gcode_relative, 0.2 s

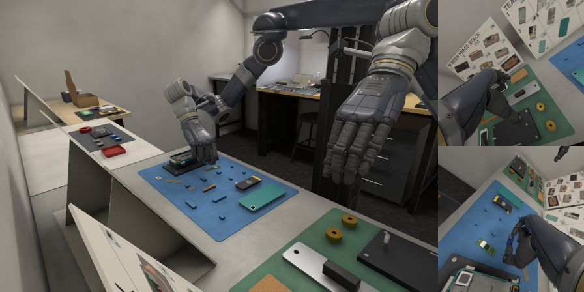R 433 -148 42, 0 0 -100, 8 100 0, 15, tips 17 26 106, 17 68 108, 6 43 69, -10 41 61, -22 41 55. L 430 269 192, 0 0 -100, -100 0 0, 96, tips 15 12 123, 21 -106 124, 4 -106 125, -13 -107 122, -28 -104 102. Base. Camera 836 436 386, -57 -73 -38, -77 63 -5

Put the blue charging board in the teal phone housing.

T1 G91 G1 X-21.1 Y-39.0 Z6.8 A0.3 B0.2 C0.8 S11.7
